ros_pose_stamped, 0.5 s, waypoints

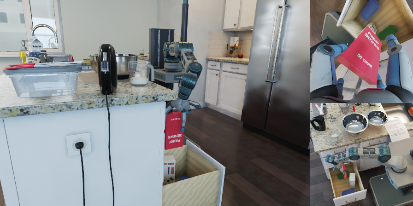R 553 -250 559, -48 0 -88, 1 -100 0, 112, tips 0 -64 157, 97 0 156, 0 67 158, -97 0 156. Camera 1539 -826 957, -88 40 -27, 41 91 1
pose: {position: {x: 0.5532, y: -0.2499, z: 0.5592}, orientation: {x: 0.969, y: 0.003, z: -0.245, w: 0.001}}
gripper: {position: 0.1120}
thumb: {thumb_x: 0.0000, thumb_y: -0.0644, thumb_z: 0.1573}
index: {index_x: 0.0969, index_y: 0.0000, index_z: 0.1562}
middle: {middle_x: 0.0000, middle_y: 0.0666, middle_z: 0.1577}
ring: {ring_x: -0.0974, ring_y: 0.0000, ring_z: 0.1555}

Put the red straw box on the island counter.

pose: {position: {x: 0.5538, y: -0.2502, z: 0.5750}, orientation: {x: 0.969, y: 0.003, z: -0.245, w: 0.001}}
gripper: {position: 0.0972}
thumb: {thumb_x: 0.0000, thumb_y: -0.0485, thumb_z: 0.1563}
index: {index_x: 0.0972, index_y: 0.0000, index_z: 0.1558}
middle: {middle_x: 0.0000, middle_y: 0.0409, middle_z: 0.1557}
ring: {ring_x: -0.0980, ring_y: 0.0000, ring_z: 0.1553}
